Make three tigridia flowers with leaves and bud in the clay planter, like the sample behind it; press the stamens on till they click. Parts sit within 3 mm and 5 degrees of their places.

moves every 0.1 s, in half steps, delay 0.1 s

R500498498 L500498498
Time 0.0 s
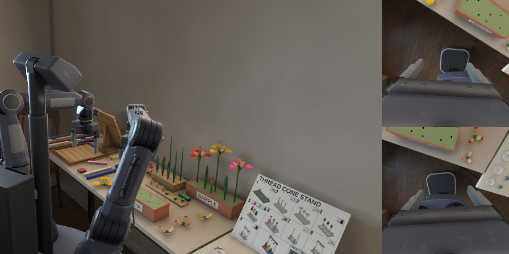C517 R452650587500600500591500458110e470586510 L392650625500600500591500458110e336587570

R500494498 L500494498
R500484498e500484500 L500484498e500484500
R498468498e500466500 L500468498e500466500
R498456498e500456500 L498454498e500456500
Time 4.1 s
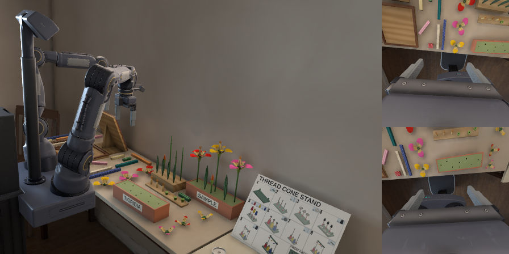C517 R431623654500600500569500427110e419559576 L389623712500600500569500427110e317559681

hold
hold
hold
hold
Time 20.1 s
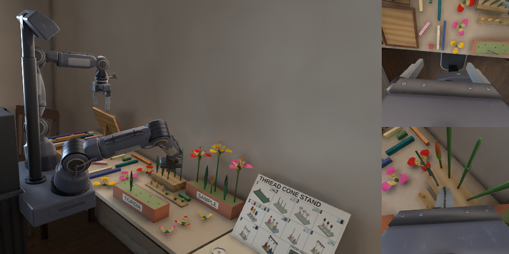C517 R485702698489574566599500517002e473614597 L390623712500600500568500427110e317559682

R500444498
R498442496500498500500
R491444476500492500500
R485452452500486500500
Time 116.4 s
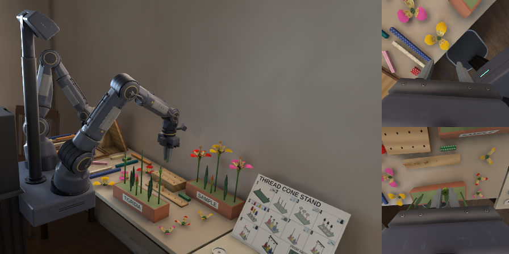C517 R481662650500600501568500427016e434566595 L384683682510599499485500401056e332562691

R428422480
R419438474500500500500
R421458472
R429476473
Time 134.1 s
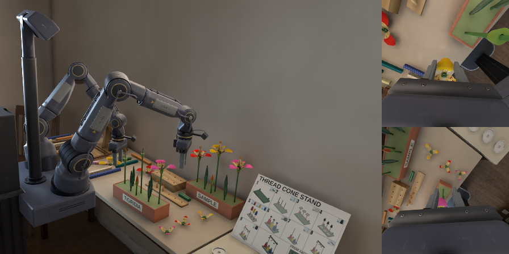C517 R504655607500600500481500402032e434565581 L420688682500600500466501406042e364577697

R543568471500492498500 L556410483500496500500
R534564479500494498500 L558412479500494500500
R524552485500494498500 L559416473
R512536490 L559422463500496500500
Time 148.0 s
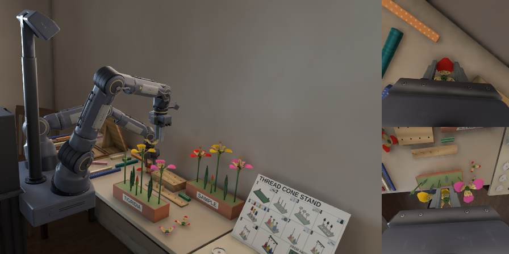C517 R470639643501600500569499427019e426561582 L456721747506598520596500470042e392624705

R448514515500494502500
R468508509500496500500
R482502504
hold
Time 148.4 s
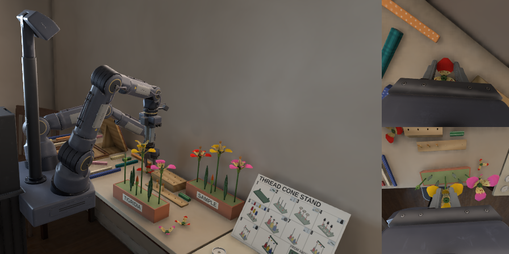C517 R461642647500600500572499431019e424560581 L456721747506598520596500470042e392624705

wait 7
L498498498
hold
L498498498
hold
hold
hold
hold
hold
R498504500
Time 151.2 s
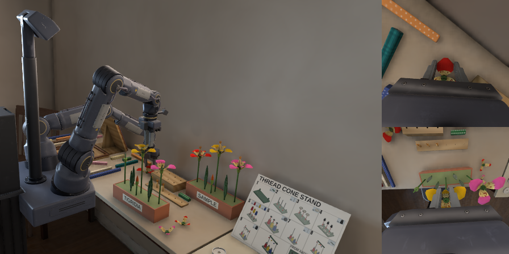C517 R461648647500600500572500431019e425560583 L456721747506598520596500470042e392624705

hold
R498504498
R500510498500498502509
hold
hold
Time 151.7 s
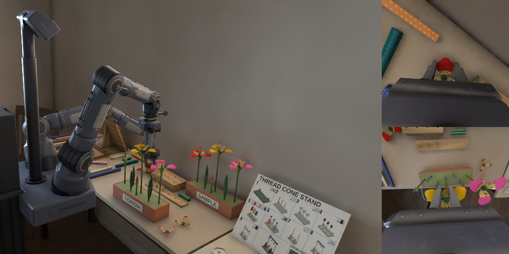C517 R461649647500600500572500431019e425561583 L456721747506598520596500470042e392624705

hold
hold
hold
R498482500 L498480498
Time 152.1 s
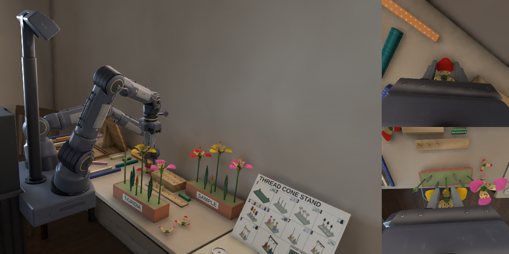C517 R461649647499600500573500431028e425561583 L456721747506598520596500470042e392624705

R502466500500504498500 L498458498500498500500
R518454498502514498500 L496436496500494500500
R540454497500522500504 L494422494500490500500
R566468497500530500500 L492408488500488500500
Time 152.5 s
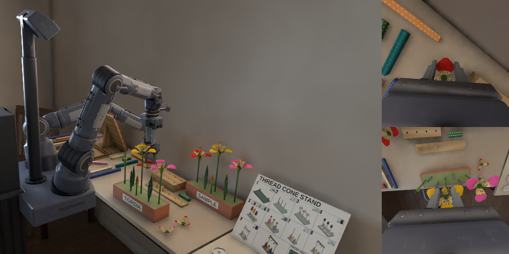C517 R464642647500600500568500426028e424560582 L456711746506598520596500473042e391618704

R586488496500534500500 L488402480500488500500
R598508492500538500500 L481396468500486500500
R594524492500536500500 L475404459500486500500
R586540490500536498500 L469414447500486500500
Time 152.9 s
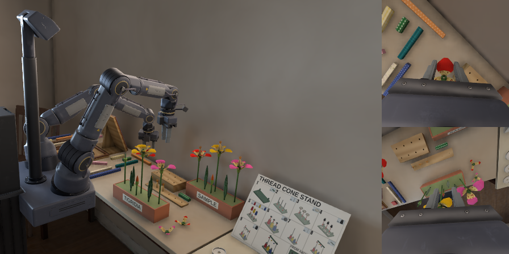C517 R483641646499600500547500412032e430563588 L453690741504598521599500483042e386602700

R582554486500536498500 L463422435500486500500e463426467
R570568483502536498500 L456434423500486502500
R558578481500536498500 L452446419500486502500
R548584479500536498500 L452452415498484500500
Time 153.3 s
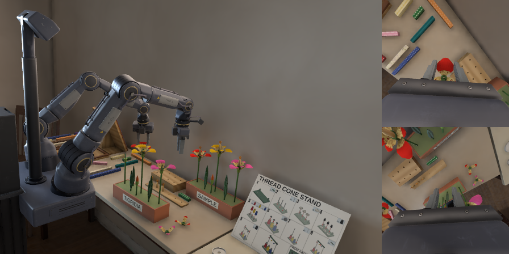C517 R500654643500600500521500402032e439570596 L445675727502598521600500493042e378585692

R540588477500538498500 L450456411498484500500
R531588475500536498500 L452458413500486502500
R527590471500536500500 L454456411500486502500
R523590467502536500500 L460456409500486502500
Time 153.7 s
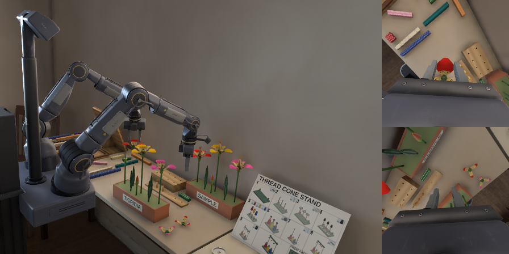C517 R509673637500600499493499400032e448577602 L435665708499598521600500504042e368572682

R521590464502536498500 L464456407500486500500
R519586460500536498500 L468464405498486500500
R517582452500536498500 L472472401498486500500
R513574440500536498500 L476486400500486502500
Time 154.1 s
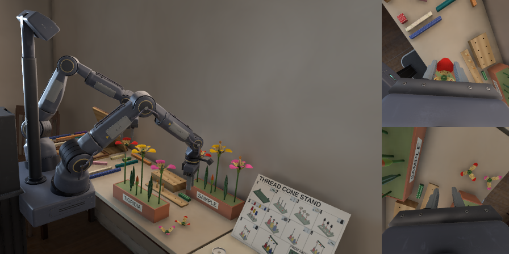C517 R514693629500600500466500406032e456586604 L428657687497598521599499515042e360564672

R506564428500536500500 L478500400500488502500
R500552418500536500500 L484510410500488500500
R496540414500534498500 L488516428498490500500
R492528420500530498500 L491516452498494500500
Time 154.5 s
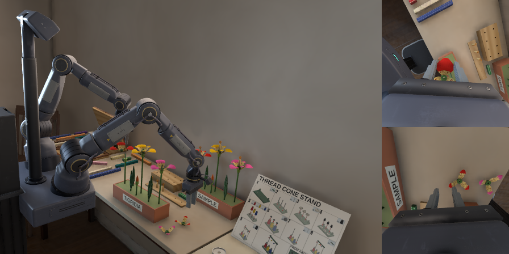C517 R516707613500600500442500419032e461592601 L424657667495598521597500524042e358562663

R491518430500526500500 L495512470500496500500
R491510450500520500500 L498506486
R493504468500512500500 L498500496
R494500486
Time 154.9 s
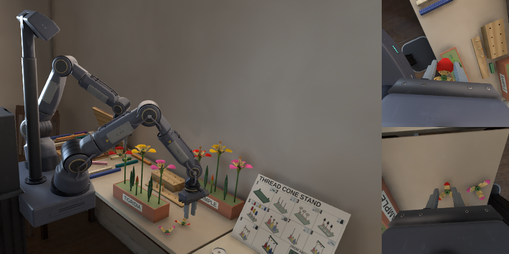C517 R514711599500600500428500431032e463593595 L423660661494598521596500527042e360562660

R496498496
hold
hold
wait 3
R498510500500502500500 L502500518
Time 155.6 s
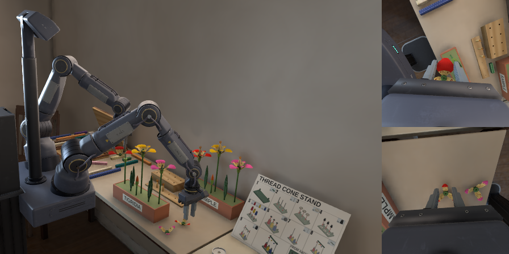C517 R514711598500600500428500431032e463593594 L423659661494598521596500527042e360562660

R498524500 L509502536
R498536500 L515502550
R498538500 L517502554
R498528500 L513504542
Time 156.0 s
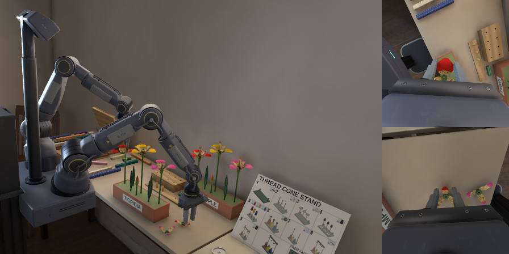C517 R514718598500600500427500432032e465596595 L426660669494598521596500527042e361563662

R498518500500502498485 L505506524
L500508510
R498500500500500500500 L498508504
L498508500
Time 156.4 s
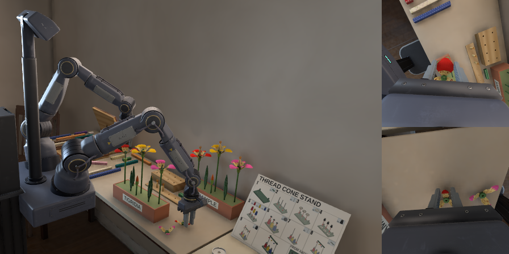C517 R514721598500600500426500432019e467599596 L428662674494598521596500527042e363565664

R498498500500500500496 L498508500e506502508
L498508500
L496506500
L496504500
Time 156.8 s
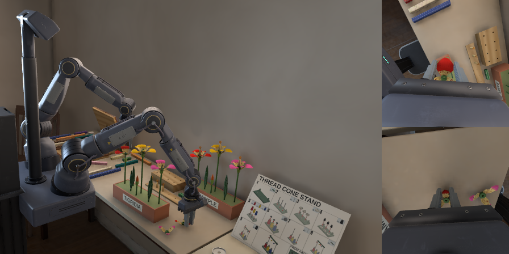C517 R514721598500600500427500432019e467600596 L428664674494598521596500527042e365565665

hold
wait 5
L496498500
hold
hold
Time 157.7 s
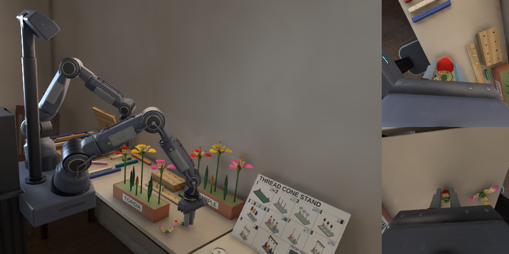C517 R514721598500600500427500432019e467599596 L428664674494598521596500527042e365565665

hold
L496510500500498498500
L494520500
L494522500502500498500
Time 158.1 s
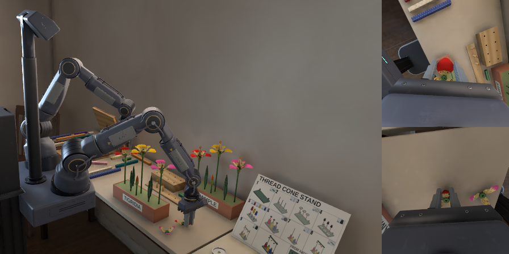C517 R514721598500600500427500432019e467599596 L428666674495598521596499528042e365565665

L496516500502500498511
hold
hold
hold
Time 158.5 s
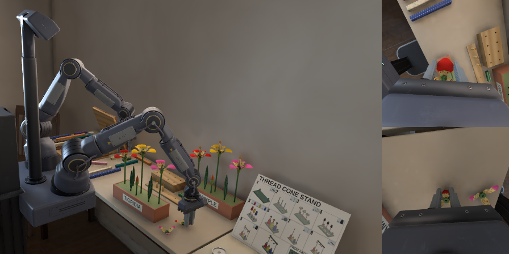C517 R514721598500600500427500432019e467599596 L428668674495598521596499528042e366566665

hold
L498500500
hold
hold
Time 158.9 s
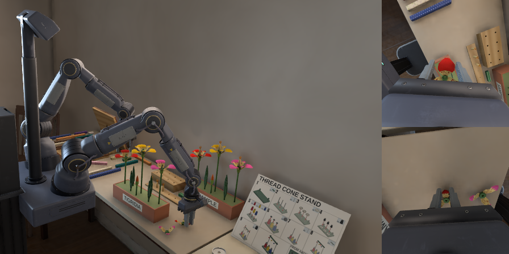C517 R514721598500600500427500432019e467599596 L428669674495598521596499528053e366566665

hold
R498480500 L498484496
R498460506 L496468494
R503442528 L484460492498500500500
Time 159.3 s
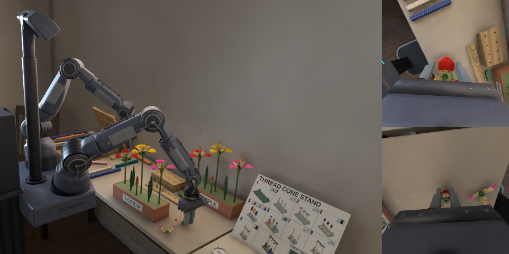C517 R514719598500600500427500432019e467599595 L428666674495598521596498528053e366566664

R503434552500498500500 L468462497496502500497
R504434574500488500500 L440468503492502498500
R498438586500476500500 L416478508490502498500
R490442590500468500500 L404500514490502498500
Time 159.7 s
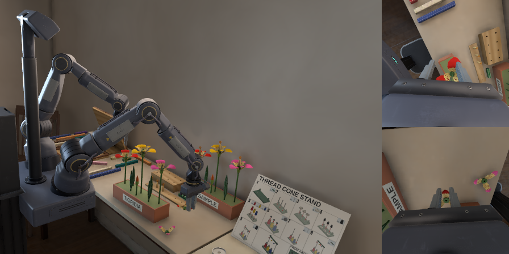C517 R515706611500600500431500428019e462592600 L419659674497598517596499527053e356561667

R484446590500464500500 L406522516490502498500
R478448588500464500500 L414544518490502498500
R470446589500464500500 L422560520488502498500
R462446583500464500500 L428566518488502498500
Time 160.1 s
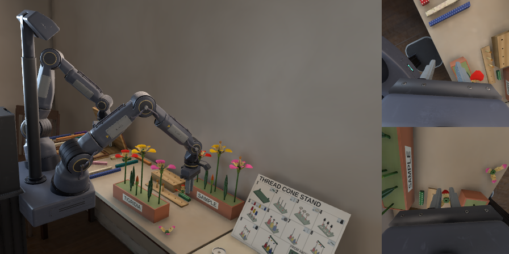C517 R511693632500600500455500411019e454586607 L398668678499600508597499525050e340558674

R456444581500462500500 L432566515490502498500
R450446575500464500500 L442556513492502498500
R444446573500464500500 L452546511494502500500
R439444569500464500500 L466532509496502500500
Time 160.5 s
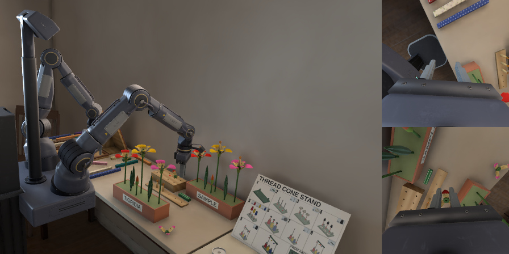C517 R502682648501600500479500402019e449581610 L387679681500600502597500523050e339558677

R437448565500464500500 L480520504496502500500
R433448563502462500500
R429448562500464502500 L496500500
R427448558500464502500
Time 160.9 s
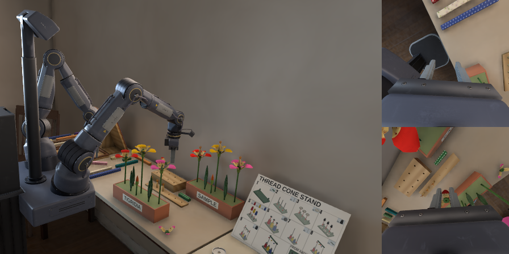C517 R489671662501600500507500400019e441576612 L383683682499600500597501522050e340559680

R423450556500464500500
R419452550500464500500
R413456542500464500500
R407462530500462500500
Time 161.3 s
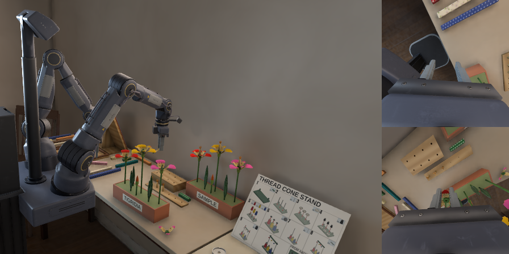C517 R469659675500600500536500407019e432570613 L383683682499600500597501522050e340559680

R400472514500462500500
R400488494500464502500
R405502476500466502500
R417512466500470500500
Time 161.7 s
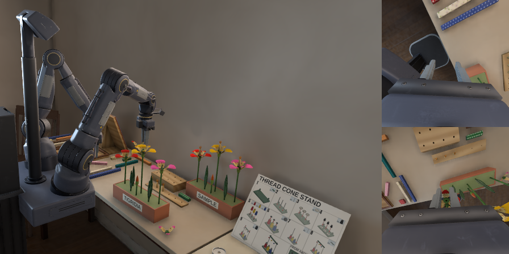C517 R451656676500600500558500419019e426566610 L383683682499600500597501522050e340559680

R435516465500474500500
R455514473500482500500
R472510483500488502500
R486504490
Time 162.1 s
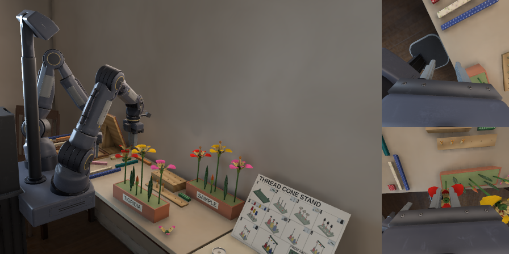C517 R438659670501600500571500430019e423562603 L383683682499600500597501522050e340559680

hold
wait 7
L500500498
hold
L500500498
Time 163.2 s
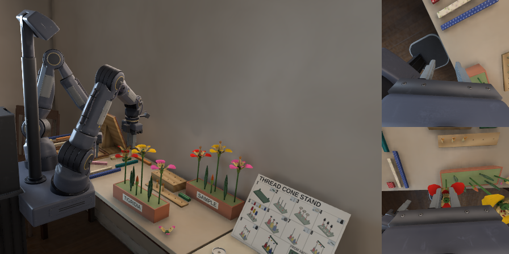C517 R437660669500600500572500431019e423562603 L383683682499600500597501522050e340559680

hold
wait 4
R502504500
R504508502
R504508500
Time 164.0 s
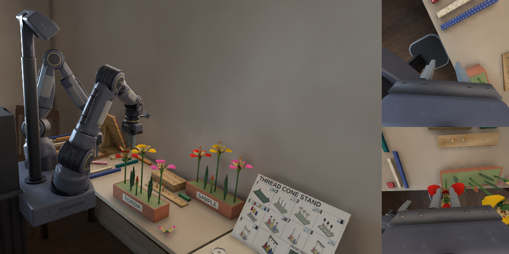C517 R438661669500600500572500431019e423562603 L383683682499600500597501522050e340559680

R500508498
R498508498
R498508498
R500510498
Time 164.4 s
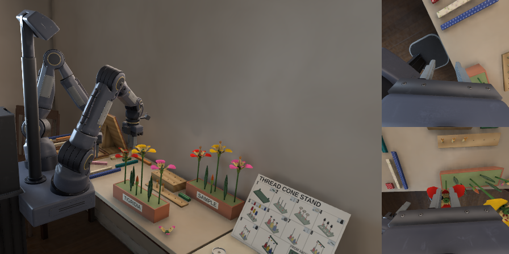C517 R438663670500600500572500431019e423563604 L383683682499600500597501522050e340559680

R500510498
R498508498
R498506498
hold
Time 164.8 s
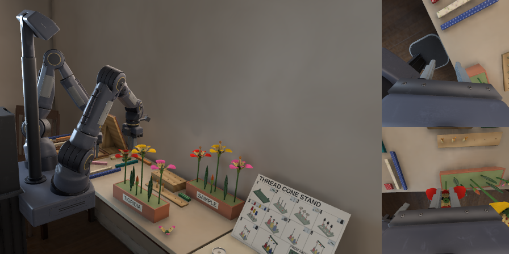C517 R438665670500600500572500431019e424563605 L383683682499600500597501522050e340559680

hold
hold
R496506498502498498500
R494510496502498498510
R494506496502498498509
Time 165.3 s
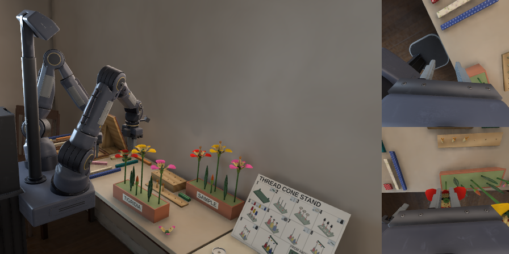C517 R438666669500600501573500431019e423563605 L383683682499600500597501522050e340559680

R498502498500500500500
hold
hold
R498498498
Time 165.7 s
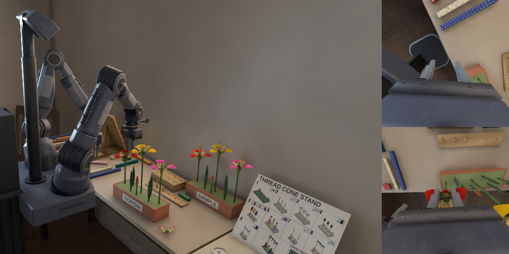C517 R437667669500600501573500431028e423563606 L383683682499600500597501522050e340559680

hold
hold
hold
hold
hold
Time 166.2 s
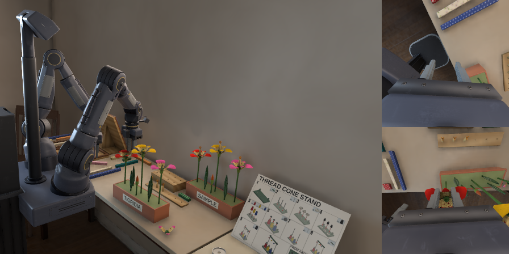C517 R437667669500600501573500431028e423563606 L383683682499600500597501522050e340559680

hold
R500500496
hold
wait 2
R498482500
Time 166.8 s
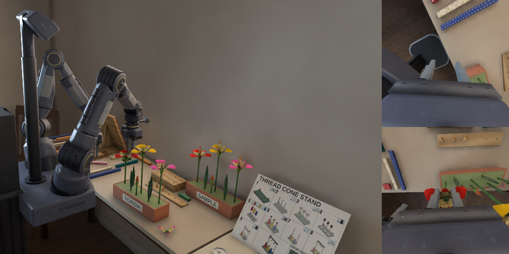C517 R438667669500600501573500431028e424563605 L383683682499600500597501522050e340559680

R500462500
R512438498
R528426497500502500504
R552422495500504500500
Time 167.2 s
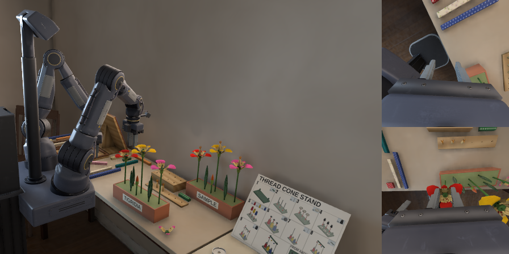C517 R439657669500600501573500431028e423562602 L383683682500600500597501522050e340559680

R576428490500504500500
R590446484500504500500
R598462476
R599480466500502500500
